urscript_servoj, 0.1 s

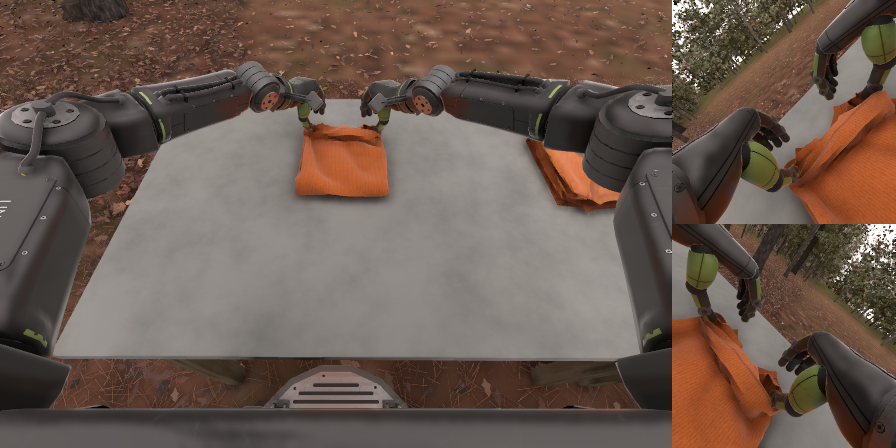R joints 92 23 -111 62 80 -20 31, 711 -85 48, 24 20 -95, 88 37 30, 37, tips 15 21 124, 21 73 125, 4 73 125, -13 73 122, -28 75 110. L joints 87 19 -103 57 74 -25 29, 719 52 50, 25 -18 -95, -87 39 -30, 37, tips 15 -21 125, 21 -73 125, 4 -73 125, -13 -73 121, -27 -75 109. Torso joints 308. Base. Head 0 55. Camera 96 0 486, 57 0 -82, 0 -100 0
servoj([1.5983, 0.4050, -1.9407, 1.0765, 1.4005, -0.3432, 0.5363]) # right
rq_move(157) # right
set_thumb([0.015, 0.021, 0.124]) # right
set_index([0.021, 0.073, 0.125]) # right
set_middle([0.004, 0.073, 0.125]) # right
set_ring([-0.013, 0.073, 0.122]) # right
set_little([-0.028, 0.075, 0.110]) # right
servoj([1.5263, 0.3255, -1.7902, 0.9962, 1.2977, -0.4339, 0.5143]) # left
rq_move(157) # left
set_thumb([0.015, -0.021, 0.125]) # left
set_index([0.021, -0.073, 0.125]) # left
set_middle([0.004, -0.073, 0.125]) # left
set_ring([-0.013, -0.073, 0.121]) # left
set_little([-0.027, -0.075, 0.109]) # left
set_torso([0.308])
set_base([0.000, 0.000, 0.0000])
set_head([0.0005, 0.9583])

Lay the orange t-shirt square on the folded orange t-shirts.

servoj([1.5735, 0.3804, -1.9114, 1.0058, 1.4803, -0.3384, 0.4260]) # right
rq_move(154) # right
set_thumb([0.015, 0.020, 0.124]) # right
set_index([0.021, 0.074, 0.125]) # right
set_middle([0.004, 0.074, 0.125]) # right
set_ring([-0.013, 0.075, 0.122]) # right
set_little([-0.028, 0.076, 0.110]) # right
servoj([1.5133, 0.3047, -1.7769, 0.9415, 1.3228, -0.4148, 0.4730]) # left
rq_move(151) # left
set_thumb([0.015, -0.020, 0.125]) # left
set_index([0.021, -0.074, 0.125]) # left
set_ring([-0.013, -0.074, 0.121]) # left
set_little([-0.027, -0.076, 0.109]) # left
